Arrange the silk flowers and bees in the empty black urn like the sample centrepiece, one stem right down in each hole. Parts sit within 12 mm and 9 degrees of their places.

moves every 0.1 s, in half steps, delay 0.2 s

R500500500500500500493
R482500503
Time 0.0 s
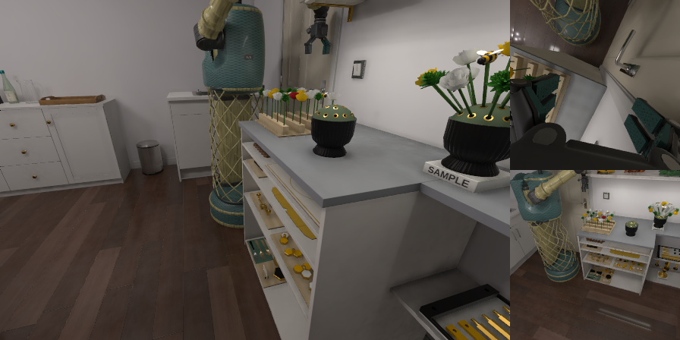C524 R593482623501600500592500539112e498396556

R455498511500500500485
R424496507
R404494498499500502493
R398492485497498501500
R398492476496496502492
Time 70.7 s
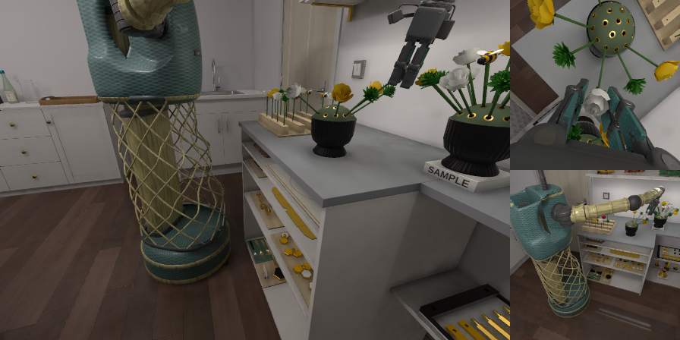C524 R596508409490597520563490577033e482443410

hold
R500498504
hold
hold
hold
R501508503
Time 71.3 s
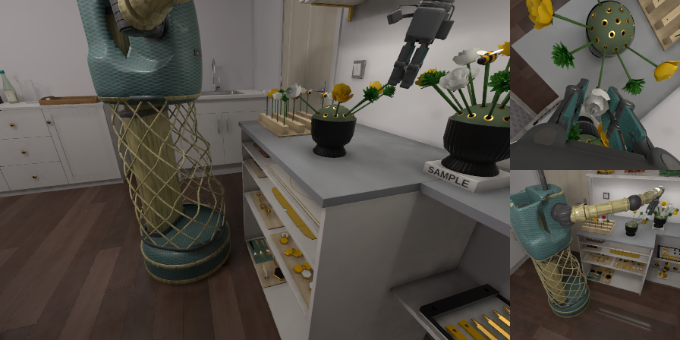C524 R596508409490597520563490577033e482443410

R500518504
R498522508
R497524510
R490522513
R484522516502500501500
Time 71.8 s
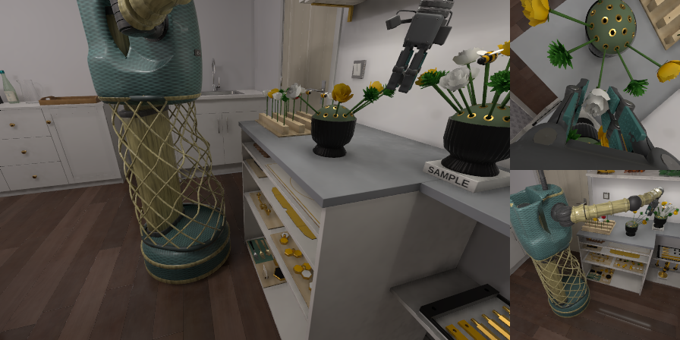C524 R596512410490597520563490577033e482445409

R481522517
R483522518502500501500
R487516515
R491512511502500501520
R497508505
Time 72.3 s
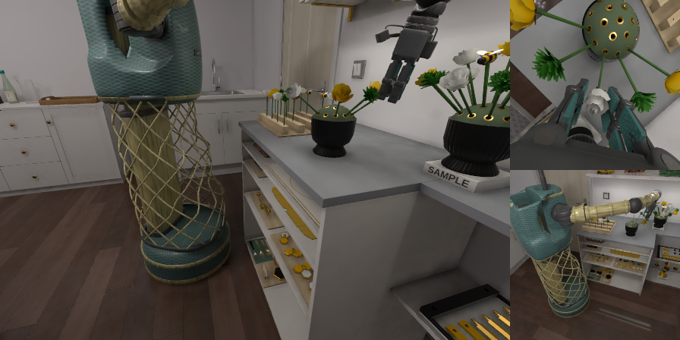C524 R592519414490597521563490577033e478447405

R500508500
hold
hold
hold
hold
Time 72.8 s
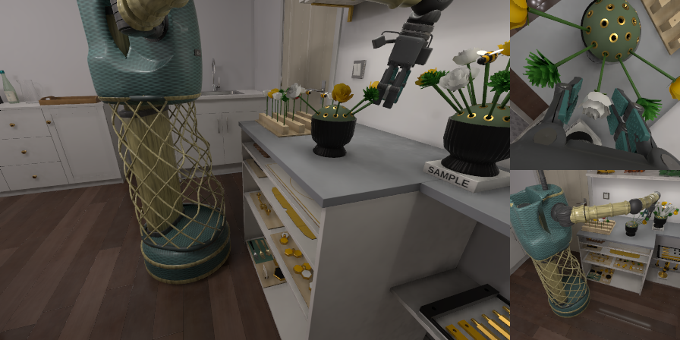C524 R591521414489597522564490577053e478448405

hold
R501474498
R499448497
R494434503498502499500
R489438515
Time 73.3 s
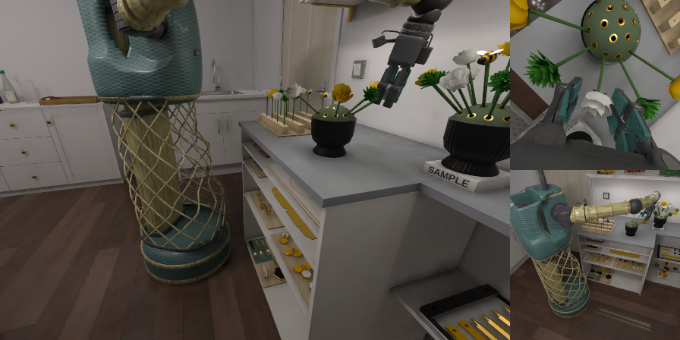C524 R591517414489597522563490577053e478445405

R486454536494506499500
R483472557492508498500
R477486577490510497500
R475494592489512496500
R474502598488512497500
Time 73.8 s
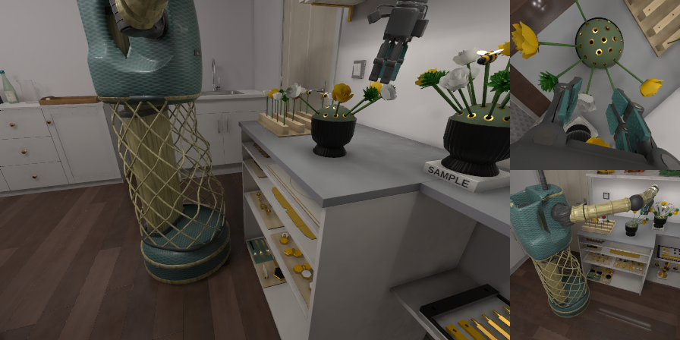C524 R588506421492598518566492574053e474439403

R475504599489510498500
R477506600489510498500
R475506599488512497509
R475508599488512497500
R476506602489512498500
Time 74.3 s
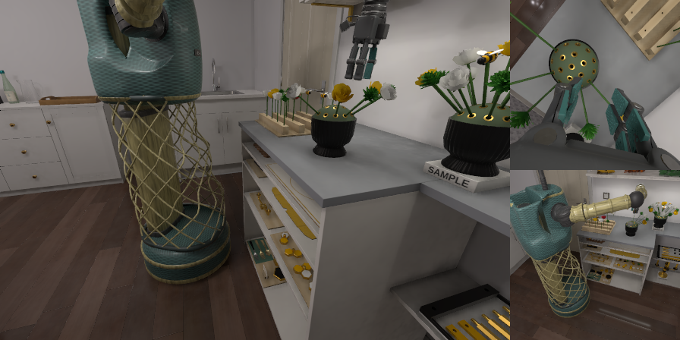C524 R582506447496600507574498567053e472432402

R476506602489512498500
R477508604488510497500e534482538
R476506602489510496500e536484542
R475506603489512496500e539478548
R475506603489512496500e544478556
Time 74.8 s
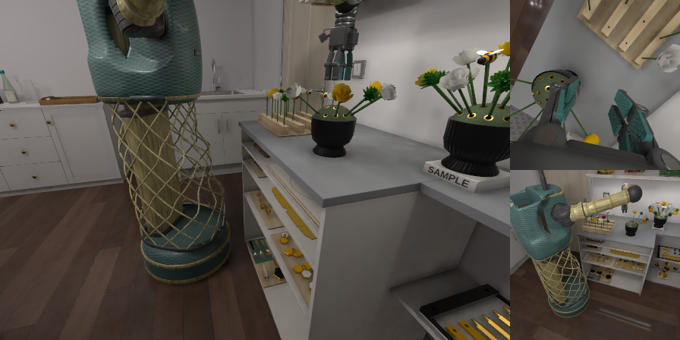C524 R575508478500600494582503558062e481425413

R475508603489512496500
R476508602489512496500
R476508602489510496500
R475508603490510494500
R475508603490512494500
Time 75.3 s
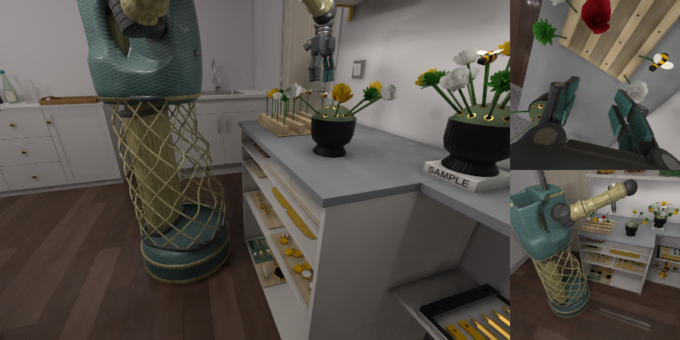C524 R568510506503598483588505547062e493418430

R476508602488512493500
R475510603488510493500e544490592
R475510603490510494500e541496593
R475510603490512494500e538496598
R476508602489512491500e534494605
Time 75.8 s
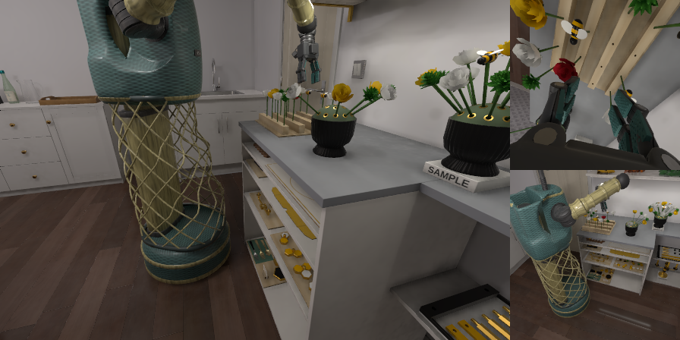C524 R561513534507596471593504537062e505414455

R478508598489510491500
R481506581491508492500
R485504558494506494500
R492502530
hold
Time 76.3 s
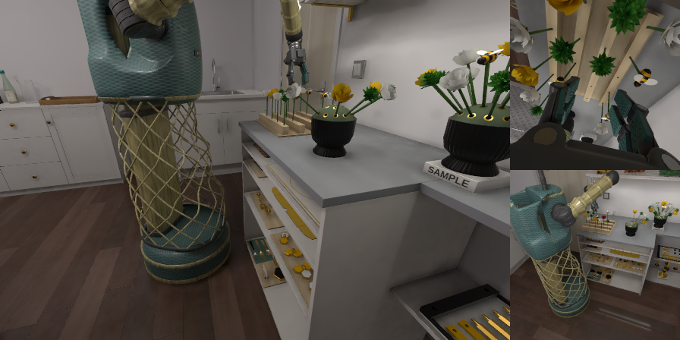C524 R555515560511592461596501528062e512413480

R501500498
R501500498500500500500
R500504500
R499520502
R500538500
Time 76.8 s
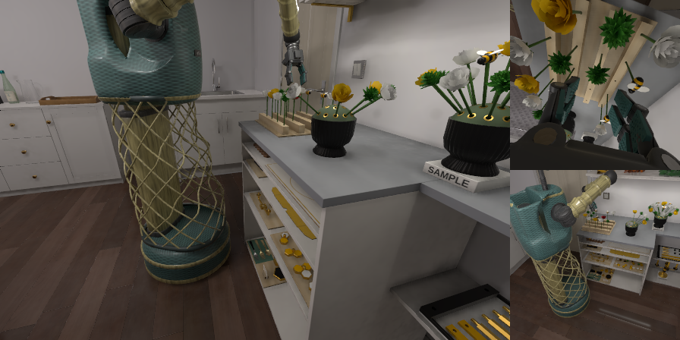C524 R555516562511591461596500527062e512413481

R501550498
R501554498
R500548500
R499538502500500500468
R497524501
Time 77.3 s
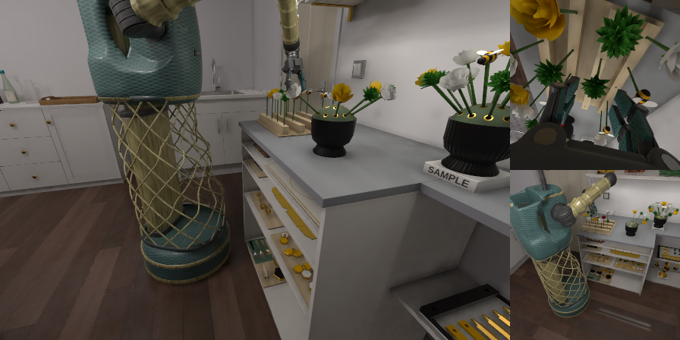C524 R555527562511591461596500527062e515420483

R500510500
R500504500
hold
hold
hold
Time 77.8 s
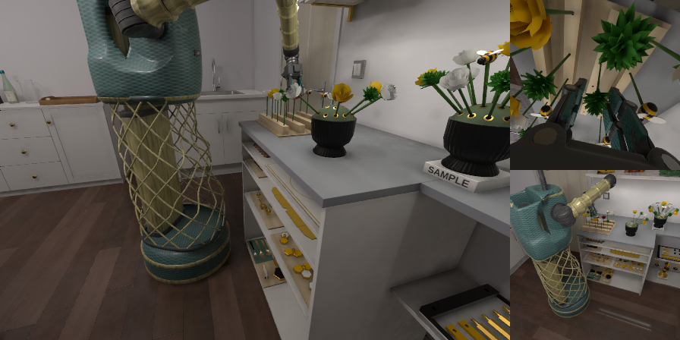C524 R555531562511591461596500527035e515422484

R500480500
R501454498
R502438497
R501440494499498502500
R511454474497492505500
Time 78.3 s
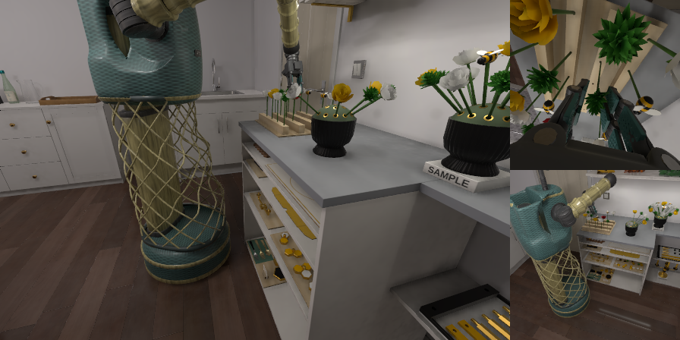C524 R555525562511591461596500527031e514417483

R521472452494486510500
R532484428491480516500
R538488414488476521500
R541490408487474523500
R541492408488474521500
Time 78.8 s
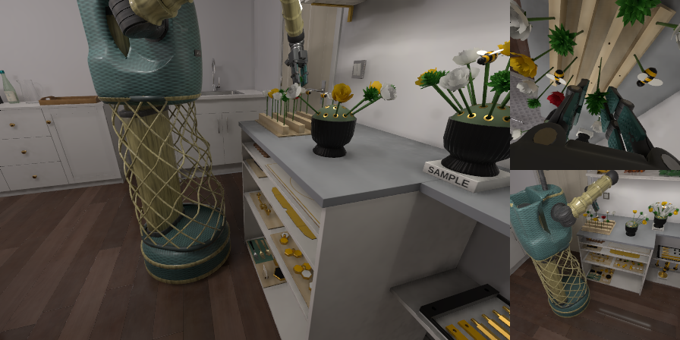C524 R560515549507590457592511538031e511413474

R541492408488474521500
R541492408489474524500
R541492408489474524500
R541492408490474522500
R541492408490476525500
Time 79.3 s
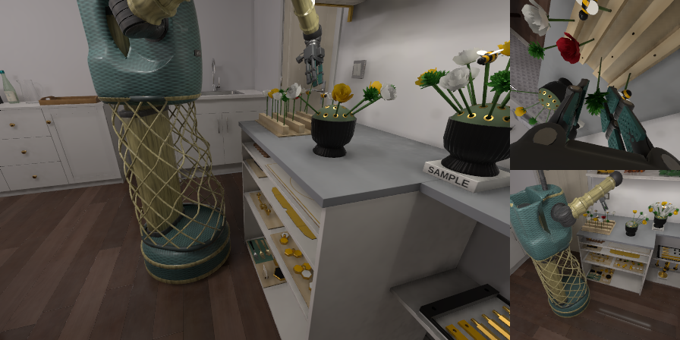C524 R571513526500586449577532555031e509414465

R540492407490476525500
R541494408490476525500
R540494410490476525500
R540492410492476526500
R540492410492476526500
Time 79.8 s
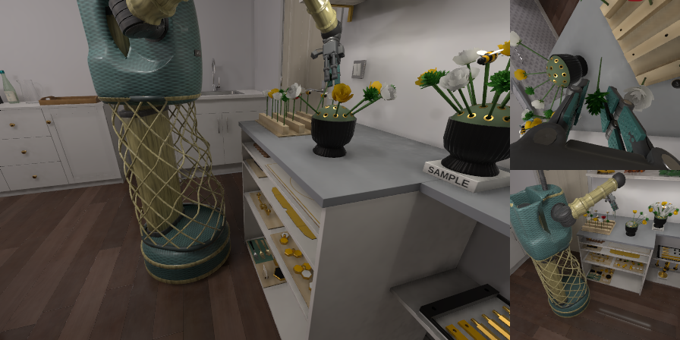C524 R583511498493580441549555568031e507416457

R537494415493478524500
R534496425494480522500
R526496443494486518500
R518496462496490511500
R510496483497494505500
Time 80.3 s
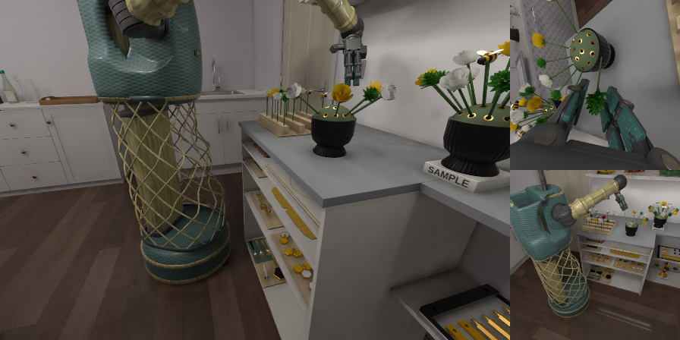C524 R593510475487574434521567571031e507420455

hold
hold
R499500502
hold
hold
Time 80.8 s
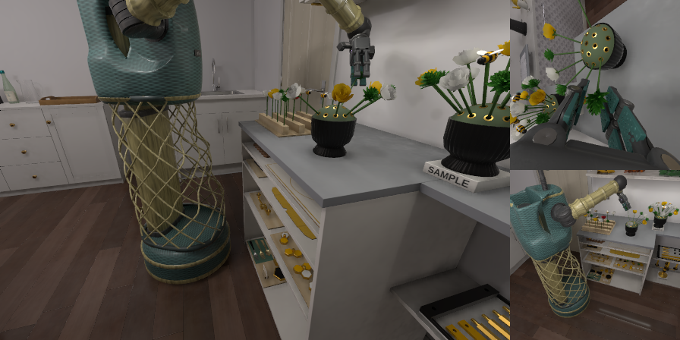C524 R595509471486573433516569571031e507420455

R504502498
R507504495
R503512490
R496518486
R489522482
R484522484500498500500
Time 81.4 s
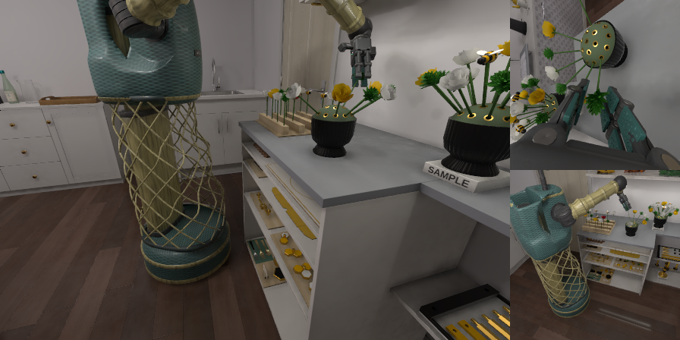C524 R596510470486573433516569571031e507421455

R481524485499498502500e492510477
R483522486
R485518489
R491512492498500499522
R497508498
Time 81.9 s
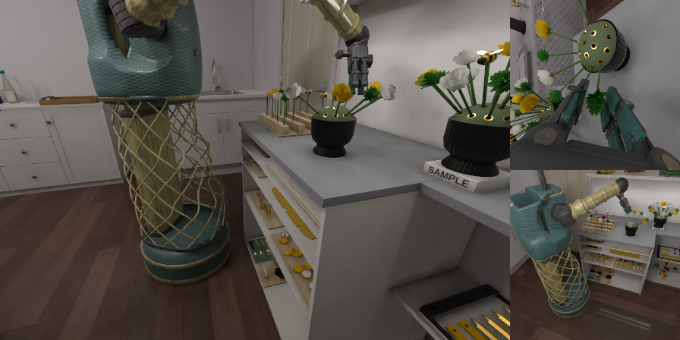C524 R592517465487572432515569571031e506424450

R501508503
hold
hold
hold
hold
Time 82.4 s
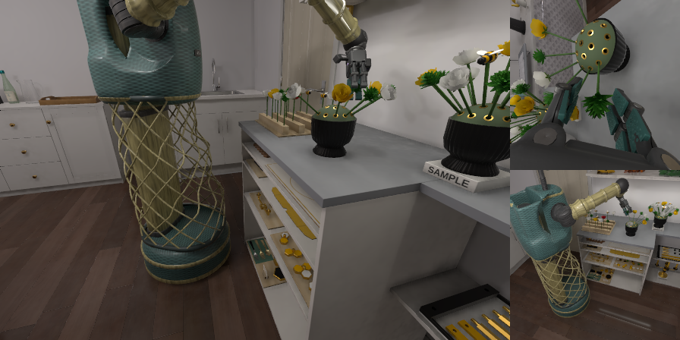C524 R591519464487572432515570570053e506424450

hold
R500500500
hold
hold
R506482517
R514466536
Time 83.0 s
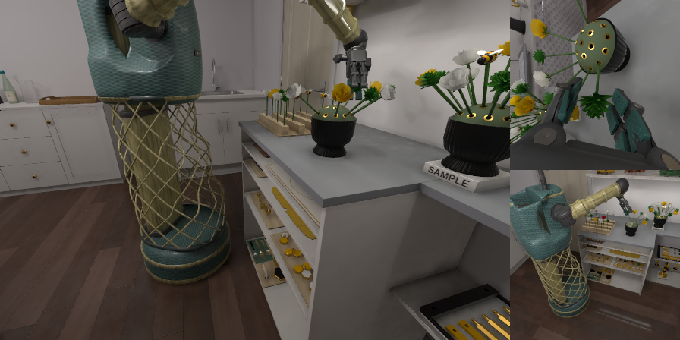C524 R591519464487572432515570570053e506424450

R518454552
R513456561500502496500
R500468572503504488500
R488486581506506482500
R482498587508510479500
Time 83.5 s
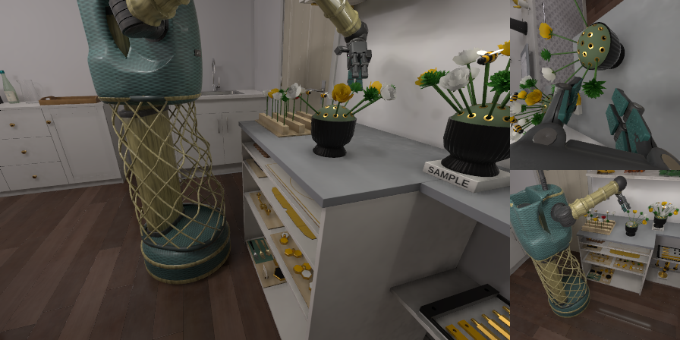C524 R595510477488572432518569570053e508420458

R480502595510512475500
R476508597511512474500
R475510599512512475500
R474510598514514476500
R475510599517514475500
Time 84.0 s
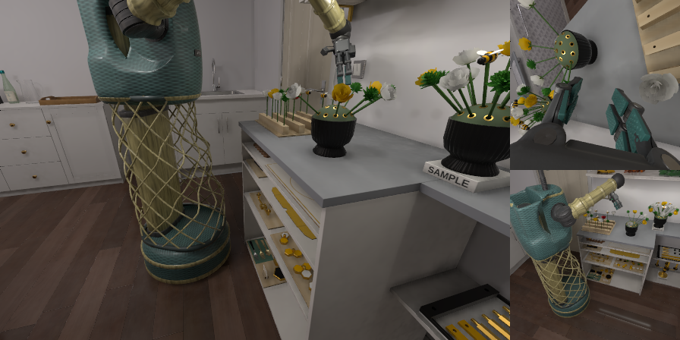C524 R589510502499579439539557573053e509417463

R476512602517514475500e508506518
R476512602517516478500
R475512599516516479500
R476510602517516478500
R476510602519516479500
